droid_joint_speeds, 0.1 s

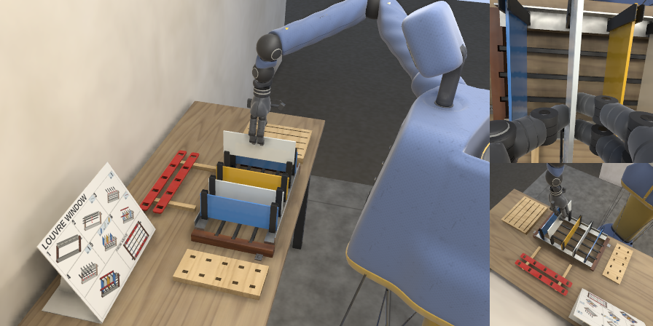R joints 114 37 -116 112 -70 15 50, 713 -172 235, -2 6 -100, -40 92 6, 0, tips 0 -11 176, 15 9 177, -15 9 178. Torso joints 728. Base. Camera -242 1155 1213, 51 -66 -55, -78 -62 3

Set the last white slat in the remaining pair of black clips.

[-0.16, -0.02, -0.14, -0.01, 0.18, -0.19, -0.01, 1.00, 0.000, 0.000, 0.000, 0.000, 0.000, 0.000, 0.000, 0.000, 0.000, 0.015, 0.000, 0.000, 0.00]
